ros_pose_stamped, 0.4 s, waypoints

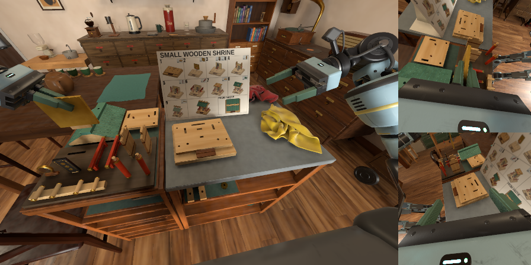R 545 -316 1032, 14 88 -45, 99 -17 -1, 110. L 591 290 1017, 0 -76 -65, -100 0 0, 7. Base. Head -10 46. Camera 218 -14 1231, 68 -12 -72, -17 -98 0
right_pose: {position: {x: 0.5454, y: -0.3155, z: 1.0322}, orientation: {x: -0.651, y: -0.548, z: -0.398, w: 0.342}}
right_gripper: {position: 0.1100}
left_pose: {position: {x: 0.5914, y: 0.2901, z: 1.0166}, orientation: {x: 0.643, y: -0.642, z: 0.297, w: 0.295}}
left_gripper: {position: 0.0073}
base: {forward: 0.0000, left: 0.0000, turn_left: 0.000}
head: {pan: -0.175, tilt: 0.803}

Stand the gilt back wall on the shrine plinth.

right_pose: {position: {x: 0.5454, y: -0.3156, z: 1.0322}, orientation: {x: -0.651, y: -0.548, z: -0.398, w: 0.342}}
left_pose: {position: {x: 0.6124, y: 0.1248, z: 1.0203}, orientation: {x: 0.645, y: -0.638, z: 0.299, w: 0.294}}
left_gripper: {position: 0.0004}
